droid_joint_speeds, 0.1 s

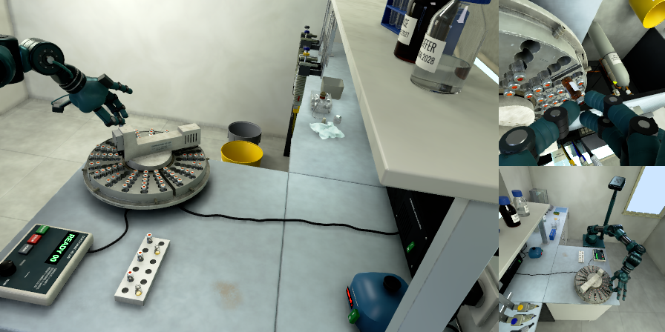R joints -19 53 46 54 44 -49, 833 60 1030, 48 -45 -75, 87 38 33, 1, tips 0 -12 144, 35 83 143, 12 10 147, -12 5 145, -35 83 143. Camera -47 -367 1525, 83 5 -55, 13 -99 11

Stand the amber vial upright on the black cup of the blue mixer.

[0.06, -0.12, 0.00, -0.01, 0.09, 0.04, 1.00, 0.000, 0.000, 0.000, 0.000, 0.000, 0.000, 0.000, 0.000, 0.000, 0.000, 0.000, 0.000, 0.000, 0.000, 0.000]
